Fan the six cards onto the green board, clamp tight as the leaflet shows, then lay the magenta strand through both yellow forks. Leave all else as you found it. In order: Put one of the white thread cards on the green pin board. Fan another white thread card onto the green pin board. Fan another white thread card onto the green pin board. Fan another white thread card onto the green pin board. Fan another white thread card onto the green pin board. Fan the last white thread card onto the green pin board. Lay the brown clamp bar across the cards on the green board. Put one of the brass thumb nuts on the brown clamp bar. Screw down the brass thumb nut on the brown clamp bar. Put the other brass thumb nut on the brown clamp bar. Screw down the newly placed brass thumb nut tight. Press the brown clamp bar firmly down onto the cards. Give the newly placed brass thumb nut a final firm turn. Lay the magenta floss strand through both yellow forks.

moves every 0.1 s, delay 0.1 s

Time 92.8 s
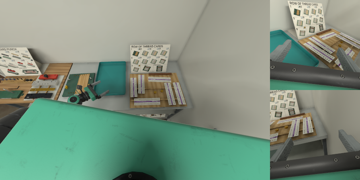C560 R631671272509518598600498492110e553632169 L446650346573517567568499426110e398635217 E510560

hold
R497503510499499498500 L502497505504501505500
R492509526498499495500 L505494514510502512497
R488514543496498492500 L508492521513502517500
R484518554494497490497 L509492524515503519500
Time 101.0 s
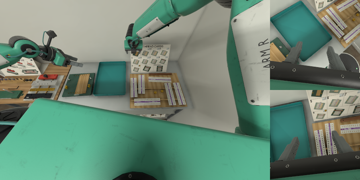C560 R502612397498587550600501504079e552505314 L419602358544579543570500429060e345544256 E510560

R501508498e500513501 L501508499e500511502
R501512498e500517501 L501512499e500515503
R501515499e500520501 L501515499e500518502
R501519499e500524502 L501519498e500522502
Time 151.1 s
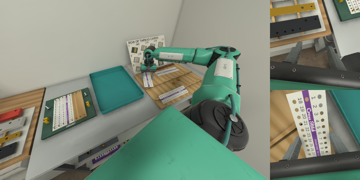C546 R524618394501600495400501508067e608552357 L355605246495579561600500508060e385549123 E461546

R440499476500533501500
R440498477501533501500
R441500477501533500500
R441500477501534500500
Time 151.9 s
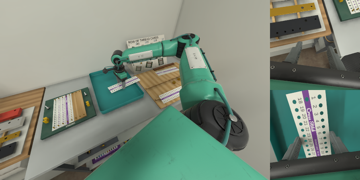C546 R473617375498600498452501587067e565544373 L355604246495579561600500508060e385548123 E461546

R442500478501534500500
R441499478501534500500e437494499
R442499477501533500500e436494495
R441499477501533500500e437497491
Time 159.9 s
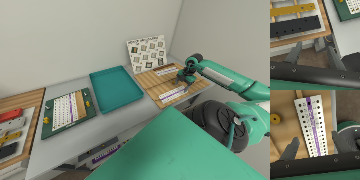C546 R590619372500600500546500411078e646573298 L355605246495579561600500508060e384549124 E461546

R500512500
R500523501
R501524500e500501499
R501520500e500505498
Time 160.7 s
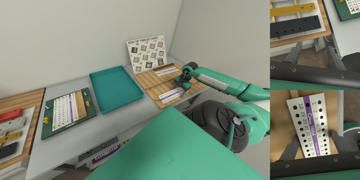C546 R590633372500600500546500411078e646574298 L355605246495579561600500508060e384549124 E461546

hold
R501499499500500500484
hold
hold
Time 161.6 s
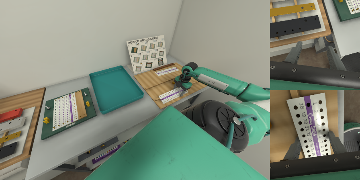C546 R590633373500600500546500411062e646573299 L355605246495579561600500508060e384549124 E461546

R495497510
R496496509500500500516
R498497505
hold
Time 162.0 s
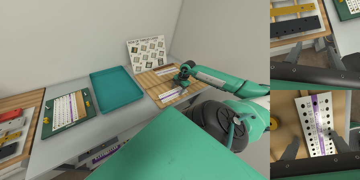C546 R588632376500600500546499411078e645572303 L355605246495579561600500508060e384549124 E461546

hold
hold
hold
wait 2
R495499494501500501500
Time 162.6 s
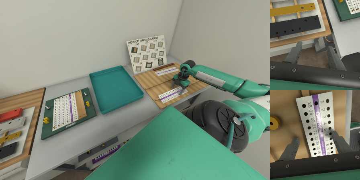C546 R588632376500600500546500411078e645572303 L355605246495579561600500508060e384549124 E461546

R490499488e501503495
R488498486e501503496
R488498486501500501500e501503495
R489500488e501502496
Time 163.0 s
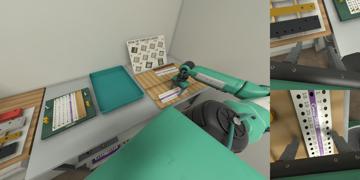C546 R584631372500600501546501411078e645573301 L355605246495579561600500508060e384549124 E461546

R491501490
R495503494
R499505498
R500504499
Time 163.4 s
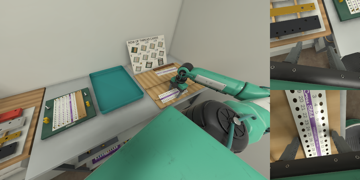C546 R581632369499600502546502411078e646573301 L355605246495579561600500508060e384549124 E461546

hold
hold
R499500501
R498500504
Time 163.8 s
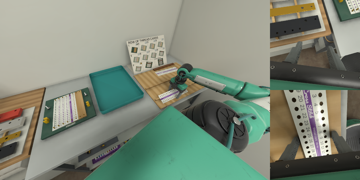C546 R581633369499600501546502411079e645573302 L355605246495579561600500508060e384549124 E461546

R497500506
R497500506
R498500506
R498499505
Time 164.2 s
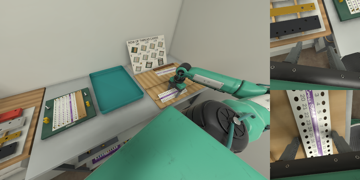C546 R579633371499600501546501411079e645572305 L355605246495579561600500508060e385549124 E461546

R499497504
R500494501
R501493498500500500500
R502495495499500499500e501503497
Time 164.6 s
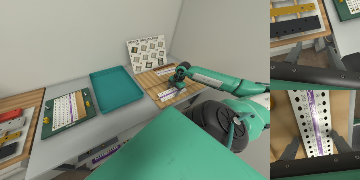C546 R579631372499600501546501411078e645572305 L355605246495579561600500508060e385549124 E461546

R502497496
hold
hold
hold
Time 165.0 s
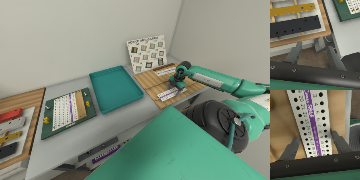C546 R579631371500600500546500411078e644573305 L355605246495579561600500508060e384549124 E461546

R505499501503500494500
R510499503507500488500
R513498504509500483500
R514498505510500481500e497491512
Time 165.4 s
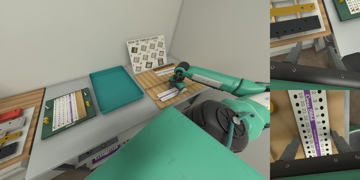C546 R583631373515598508546500411078e644570307 L355605246495579561600500508060e384549124 E461546

R512498505508500484500e497495511
R510498503506500488480
R506498501504500493500
hold
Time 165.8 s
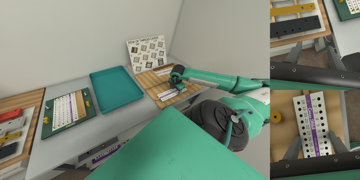C546 R587630374533593517546500411067e643568311 L355605246495579561600500508060e385549124 E461546

hold
hold
hold
R500483500
R496468499500499500500
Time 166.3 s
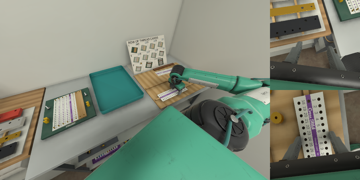C546 R587627375533593518546501411067e643567310 L355605246495579561600500508060e384549124 E461546

R479468496500495500500
R459477494500490500500
R444487492500486500500e479489544
R438496491499485500500e473488551
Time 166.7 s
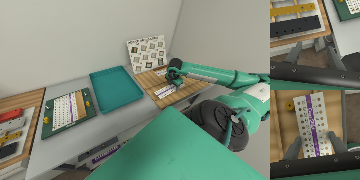C546 R571617373531593522557501418067e639564322 L355605246495579561600500508060e384549124 E461546

R436499490499484500500
R436500490500484501500
R435500489500484501500
R434500490499484501500
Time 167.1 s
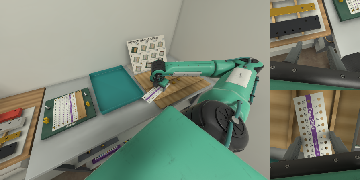C546 R543617369525593528574500433067e622556345 L355605246495579561600500508060e385549124 E461546

R434500490499483501500
R435500490500483501500e436480543
R435499490500484501500e434481537
R435499490500484501500e432485531
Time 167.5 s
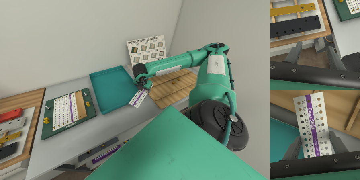C546 R515617365517593533588500453067e595548364 L355605246495579561600500508060e385549123 E461546

R435500490500484500500e434490526
R435499490500484501500e432491519
R435500490499484501500e434494513
R435500491499483501500e437496508
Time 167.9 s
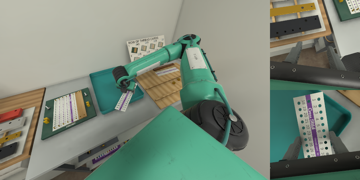C546 R487617360510593536597500475067e566544373 L355605246495579561600500508060e385549123 E461546

R434499491500483501500e438496504
R434499491500484501500e439498500
R435499490500484501500e443501497
R435499490500483501500e446501494
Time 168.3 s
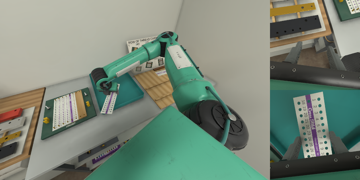C546 R459617356501593537600499499067e540543373 L356605246495579561600500508060e386548123 E461546

R435500490500483501500e447503491
R434499491500484501500e448504488
R434499491500484502500e449505485
R435499491500484502500e452506483
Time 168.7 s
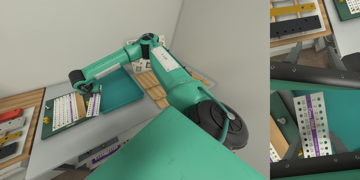C546 R430617352492593536597499523067e518544368 L356605246495579561600500508060e386548123 E461546

R435499491500483501500e454507481
R437499492500484501500e456507479
R447503493500486502500e461510480
R460509495501489502500
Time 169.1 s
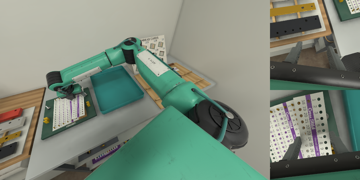C546 R404618348484593532590500544067e499547360 L356605246495579561600500508060e386548123 E461546

R477515498501494501500
R491518500500498501500
R499512502
R501504502
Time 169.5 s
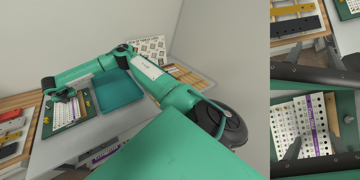C546 R397625347481593532587501549067e494552357 L356605246495579561600500508060e386548123 E461546

hold
hold
hold
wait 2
R503498500
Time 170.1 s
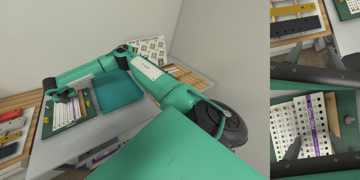C546 R397625347481593532587501549067e494552357 L356605246495579561600500508060e386548123 E461546

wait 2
R501499500
hold
R501500500
R501502501
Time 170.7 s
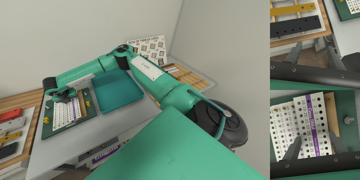C546 R398625347481593532587501549067e494552357 L356605246495579561600500508060e386548123 E461546

R501504501
R502505501
R502503500500500500510
R501501500500500500508
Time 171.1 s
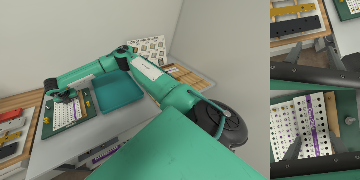C546 R398627348481593532587501549067e494553357 L356605246495579561600500508060e386548123 E461546

hold
hold
hold
hold
R502482500
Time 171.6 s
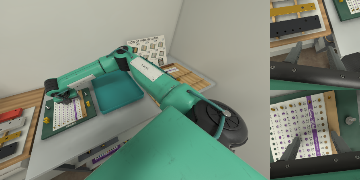C546 R398627348482593532587500549075e494553357 L356605246495579561600500508060e386548123 E461546

R505466502500499500500
R520464510499496500500
R537475518499492499500
R550487526498489498500
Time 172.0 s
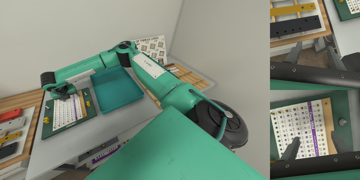C546 R403615351480593531585501553075e504546363 L356605246496579562600500508060e386548124 E461546

R557496529498487497500
R560500530497487497500e562498522
R560500530497487497500e562497517
R559499530498486497500
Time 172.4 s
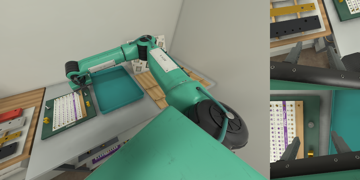C546 R426613362479595524574500568075e530544372 L356605246496579561600500508060e386548123 E461546

R560500530498486496500
R560500530497487496500
R560500530497487497500
R559500530498487497500e558503496
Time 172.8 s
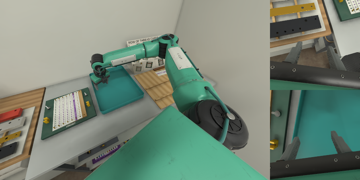C546 R451613375479596516558499581075e558546374 L356605246495579561600500508060e386548123 E461546

R560500530498487497500
R559499530498487497500
R559499530498487497500
R559500530498486496500
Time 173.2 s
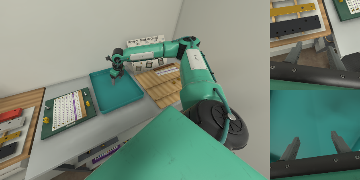C546 R476613388480598510541499591075e581549370 L355605246495579561600500508060e385548123 E461546

R559500530499486496500e538504486
R559499531499487496500e536503485
R559499531500487496500e532504485
R560500531500486496500e530504484
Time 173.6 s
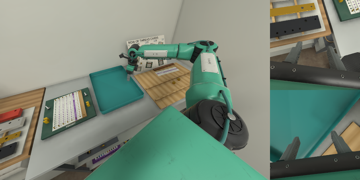C546 R501614401484599504522500597075e597551363 L355605246495579561600500508060e385548123 E461546

R560500530500486496500e526503485
R559499531501487496500
R559499531501487496503
R559499531500487496500
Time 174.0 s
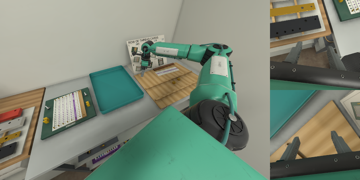C546 R527614415489599502502499600075e608553357 L355605246495579561600500508060e385549123 E461546

R559499531500486496500
R559499530501486496500
R560500531501487496500
R559499531501487496500e501499499
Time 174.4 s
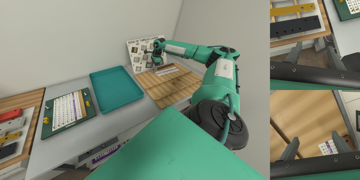C546 R552614428494600500482499598078e612554354 L355605246495579561600500508060e385549123 E461546

R557499531501487496500e498497501
R550502527501488496500
R540507520501490497500
R524513512501494498500
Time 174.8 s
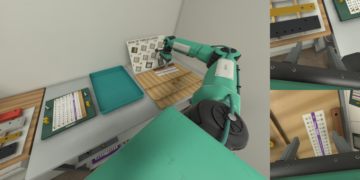C546 R575615440499600499465500594078e611554354 L355605246495579561600500508060e385549123 E461546

R511517506
R503512502
hold
hold
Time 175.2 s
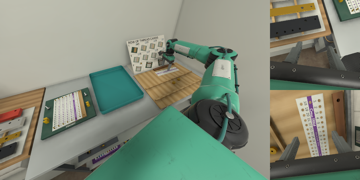C546 R580621442500600500461500592078e610555355 L355605246495579561600500508060e385549123 E461546

hold
R500499499
hold
R499499498
R498499498
hold
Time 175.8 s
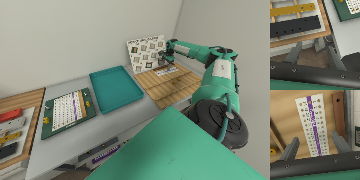C546 R579621442500600500462500592078e610555355 L355605246495579561600500508060e385549123 E461546

hold
hold
R500509499
R500519498
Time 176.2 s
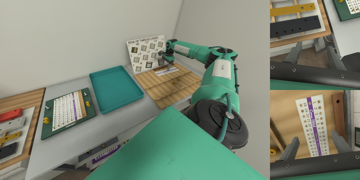C546 R579622442500600500461500592078e610555355 L355605246495579561600500508060e385549123 E461546

R501522498
R501519499
R501515499500500500500
R500512499
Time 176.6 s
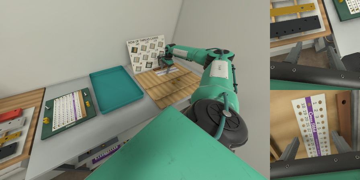C546 R579631442500600500461500592078e609557356 L355605246495579561600500508060e385549123 E461546

R500506499
hold
hold
hold
R501500499500500500480
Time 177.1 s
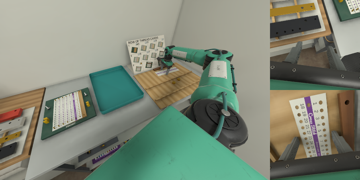C546 R579633442500600500461500592078e609558356 L355605246495579561600500508060e385549123 E461546

hold
hold
R500500499
hold
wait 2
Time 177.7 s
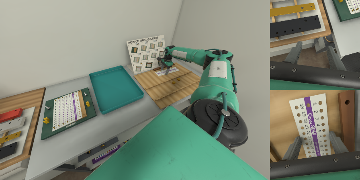C546 R579633442500600500461500592067e609558356 L355605246495579561600500508060e385549123 E461546

R500483499
R498466499
R487460493500503500500
R474466486500506500500
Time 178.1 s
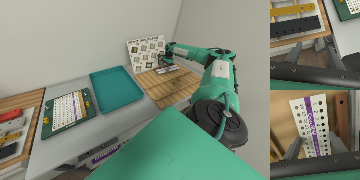C546 R577622441500600500463500593067e611556355 L355605246495579561600500508060e385549123 E461546

R458479478500509499500e499493500
R446491472499512500500e496494502
R441498469499513500500e492497506
R441500469500514501500e489498508
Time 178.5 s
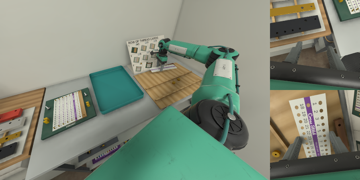C546 R556617431501600500479500598067e610554355 L355605246495579561600500508060e385549123 E461546

R442500469500514501500e486497510
R442499469500514501500e482497512
R441499469499514500500e476495515
R441499470500513500500e473495516
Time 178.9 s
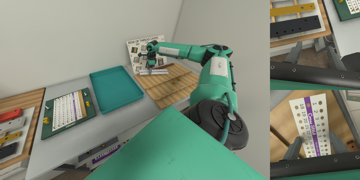C546 R531617418500600500499500600067e603552360 L355605246495579561600500508060e385549123 E461546

R441499470500513501500e469495517
R442500469500514501500e468495516
R442499469500514501500e462495517
R442499469500514500500e460496516
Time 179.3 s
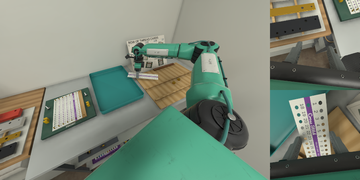C546 R506617405500600500519500598067e589550367 L355605246495579561600500508060e385549123 E461546

R442499470500514501500e457496515
R442499470500514501500e452495514
R442499470500514500500
R443499470500513500500
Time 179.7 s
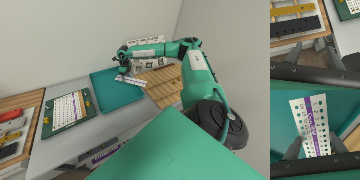C546 R480617393500600500539500592067e570548373 L355605246495579561600500508060e385548123 E461546

R442500470500513501500
R443499471500514501500e446496503
R443499471500514500500 Le499501500
R442498470501513500500
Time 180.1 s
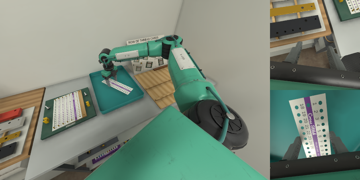C546 R455617380500600500557500582067e547546374 L356605245495579561600500508060e386549123 E461546

R442499470501513501500
R443500470500514501500
R443499471500514501500
R443499471500513501500
